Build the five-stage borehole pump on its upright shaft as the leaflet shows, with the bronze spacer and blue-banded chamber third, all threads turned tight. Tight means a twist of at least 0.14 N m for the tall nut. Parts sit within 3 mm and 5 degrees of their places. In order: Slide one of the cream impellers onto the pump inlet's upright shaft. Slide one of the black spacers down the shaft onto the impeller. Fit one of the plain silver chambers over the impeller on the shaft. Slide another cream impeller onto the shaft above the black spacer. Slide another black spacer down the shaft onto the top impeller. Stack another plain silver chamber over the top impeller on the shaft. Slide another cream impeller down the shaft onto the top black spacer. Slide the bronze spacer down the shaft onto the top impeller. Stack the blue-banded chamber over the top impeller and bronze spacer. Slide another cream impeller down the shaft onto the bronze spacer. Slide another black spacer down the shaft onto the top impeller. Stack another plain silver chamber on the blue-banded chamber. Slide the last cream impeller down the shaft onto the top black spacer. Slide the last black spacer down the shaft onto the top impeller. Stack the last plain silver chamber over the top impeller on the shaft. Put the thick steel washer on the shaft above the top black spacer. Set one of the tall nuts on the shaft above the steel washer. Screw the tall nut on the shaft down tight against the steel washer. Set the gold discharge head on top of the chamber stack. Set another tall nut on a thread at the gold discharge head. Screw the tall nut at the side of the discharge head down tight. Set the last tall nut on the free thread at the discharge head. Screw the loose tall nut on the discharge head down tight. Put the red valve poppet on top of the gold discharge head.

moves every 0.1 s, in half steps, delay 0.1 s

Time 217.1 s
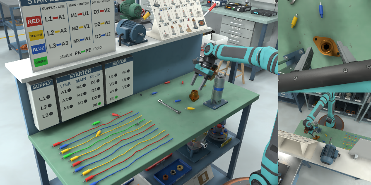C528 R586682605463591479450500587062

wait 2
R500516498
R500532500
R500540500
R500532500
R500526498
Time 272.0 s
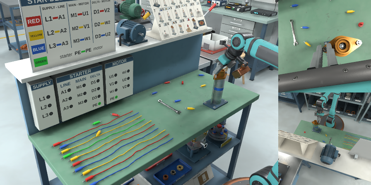C528 R605646581469587538577500564012

R500500498
R500504496
R500510496
R502516498
R502520498
R502520498
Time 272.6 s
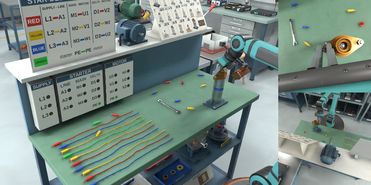C528 R604648581469587538577500564012

hold
hold
R500504498
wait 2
R500504498498500500510
R500504498498500500508
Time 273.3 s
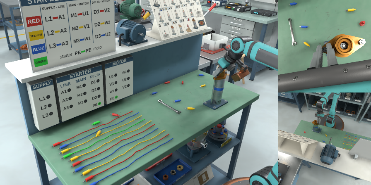C528 R605650581469587538577500564014

hold
hold
R502498498494500494500
R502500498484500485500
R502500498475500479500
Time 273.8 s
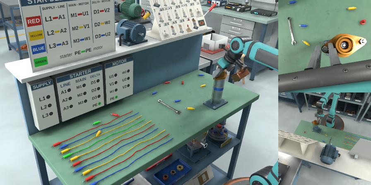C528 R605651581470589536577500564020

R502502498471500475500
R502502498469500473500
R502500496469500473500
R504500496469500473500
R504500496469500473500
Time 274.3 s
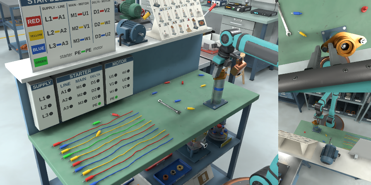C528 R605652581489598514577500564020

R504498496475476477500
R502498498486432486500
R502498496494394494500
R502498496500376498500
R500498498500374500500
